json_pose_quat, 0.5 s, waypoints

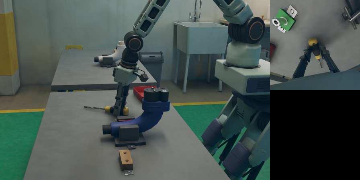R 544 16 25, 17 -11 -98, 50 86 -1, 32. Base. Camera 662 1175 476, -15 -94 -30, -99 15 2
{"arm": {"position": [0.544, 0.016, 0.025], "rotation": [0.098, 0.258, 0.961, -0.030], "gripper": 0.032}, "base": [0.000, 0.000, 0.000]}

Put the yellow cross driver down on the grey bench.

{"arm": {"position": [0.544, 0.016, 0.023], "rotation": [0.096, 0.258, 0.961, -0.030], "gripper": 0.056}, "base": [0.001, 0.000, 0.000]}
